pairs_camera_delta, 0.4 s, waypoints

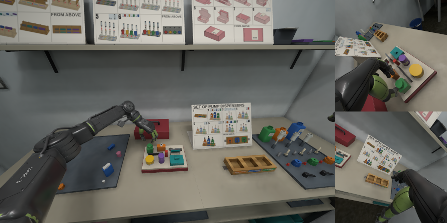R 383 42 208, 0 87 50, 17 -49 85, 96, tips 15 -12 123, 21 106 124, 4 106 125, -13 107 122, -28 104 102. L -113 166 654, 1 86 51, -98 -8 15, 34, tips 15 -23 124, 24 -71 125, 6 -72 125, -10 -40 66, -22 -39 59. Base. Head 10 30. Camera 605, 0 -86 -51

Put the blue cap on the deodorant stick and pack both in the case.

R: position x=-4 y=-1 z=+0 rotation rx=+0.0 ry=+0.0 rz=-0.1 thumb thumb_x=+0 thumb_y=+0 thumb_z=+0 index index_x=+0 index_y=+0 index_z=+0 ring ring_x=+0 ring_y=+0 ring_z=+0 | L: position x=-2 y=+0 z=+0 rotation rx=+0.0 ry=+0.1 rz=-0.1 grip=+1 thumb thumb_x=+0 thumb_y=+0 thumb_z=+1 index index_x=+0 index_y=+0 index_z=+0 middle middle_x=+0 middle_y=+0 middle_z=+0 ring ring_x=+0 ring_y=+0 ring_z=+0 little little_x=+0 little_y=+0 little_z=+0 | base forward=+2 left=-5 turn_left=-0.9
